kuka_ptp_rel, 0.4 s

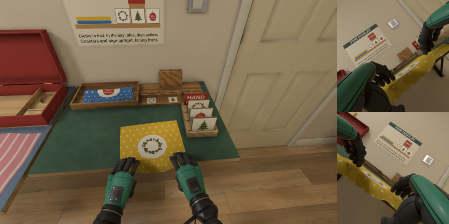R joints -10 31 -38 112 -88 -30 103, 425 -70 -7, 73 18 -66, 64 18 75, 58, tips 15 11 124, 21 83 125, 4 84 125, -12 85 122, -27 85 109. L joints -19 21 -27 112 -103 -19 110, 423 73 -9, 73 -19 -65, -63 17 -76, 57, tips 15 -11 124, 21 -83 125, 4 -83 125, -13 -83 121, -27 -84 110. Torso joints 250. Base. Head -6 35. Camera 139 -8 529, 74 -8 -67, -10 -100 1

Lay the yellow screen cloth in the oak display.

R: PTP_REL {A1 4.57, A2 0.25, A3 -3.86, A4 -6.45, A5 -11.99, A6 -4.80, A7 13.93}
R: GRIP(45.0)
R: SET_thumb({thumb_x -0.5, thumb_y 2.7, thumb_z 0.4})
R: SET_index({index_x -0.1, index_y -5.9, index_z 0.2})
R: SET_middle({middle_x 0.0, middle_y -8.6, middle_z 0.0})
R: SET_ring({ring_x 0.0, ring_y -3.2, ring_z 0.0})
R: SET_little({little_x 0.2, little_y -3.1, little_z 0.1})
L: PTP_REL {A1 6.33, A2 3.91, A3 -6.20, A4 -6.24, A5 -9.10, A6 -8.68, A7 13.68}
L: GRIP(43.2)
L: SET_thumb({thumb_x 0.0, thumb_y -4.1, thumb_z 0.1})
L: SET_index({index_x 0.0, index_y 1.6, index_z 0.0})
L: SET_middle({middle_x 0.0, middle_y 3.7, middle_z 0.1})
L: SET_ring({ring_x 0.0, ring_y 3.0, ring_z 0.0})
L: SET_little({little_x 0.0, little_y 3.7, little_z -0.8})
SET_torso({t1 1.0})
